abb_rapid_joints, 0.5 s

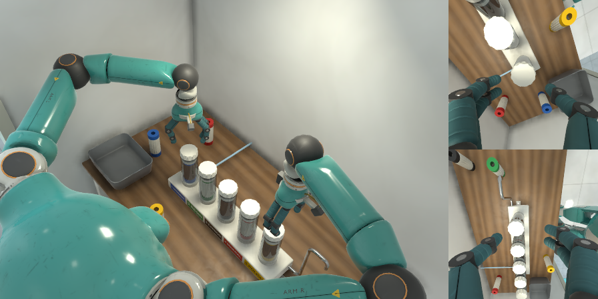R joints 114 84 -88 121 -68 86 69, 374 -249 336, 1 0 -100, -98 20 -1, 69, tips 0 -44 146, 12 43 147, -12 43 147. L joints 97 56 -76 95 -83 89 -164, 488 157 259, 1 1 -100, -73 69 0, 72, tips 0 45 146, 12 -44 147, -12 -44 147. Torso joints 478. Base. Camera -143 -412 1128, 56 38 -73, 60 -80 4
T_ROB_R: MoveAbsJ [114.4,84.5,-88.1,120.8,-67.7,86.0,69.5], vmax, fine, tool0;
T_ROB_R: g_MoveTo 69.3;
T_ROB_R: Set_thumb [0.0,-43.7,145.6];
T_ROB_R: Set_index [11.5,42.7,146.7];
T_ROB_R: Set_middle [-11.5,42.7,146.7];
T_ROB_L: MoveAbsJ [96.7,56.2,-75.6,95.3,-82.6,88.5,-163.8], vmax, fine, tool0;
T_ROB_L: g_MoveTo 72.5;
T_ROB_L: Set_thumb [0.0,45.5,145.9];
T_ROB_L: Set_index [11.5,-44.1,146.9];
T_ROB_L: Set_middle [-11.5,-44.1,146.9];
Set_torso [477.8];
Set_base [0.0,0.0,0.0];

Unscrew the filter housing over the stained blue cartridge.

T_ROB_R: MoveAbsJ [114.4,84.5,-88.0,120.8,-67.7,86.0,69.5], vmax, fine, tool0;
T_ROB_R: g_MoveTo 69.6;
T_ROB_R: Set_thumb [0.0,-44.3,145.9];
T_ROB_R: Set_index [11.5,42.3,146.4];
T_ROB_R: Set_middle [-11.5,42.5,146.8];
T_ROB_L: MoveAbsJ [91.6,54.7,-77.6,96.0,-87.3,83.8,-164.7], vmax, fine, tool0;
T_ROB_L: g_MoveTo 73.4;
T_ROB_L: Set_thumb [0.0,45.8,145.9];
T_ROB_L: Set_index [11.5,-44.5,146.9];
T_ROB_L: Set_middle [-11.5,-44.5,146.9];
Set_base [-0.1,0.1,0.0];
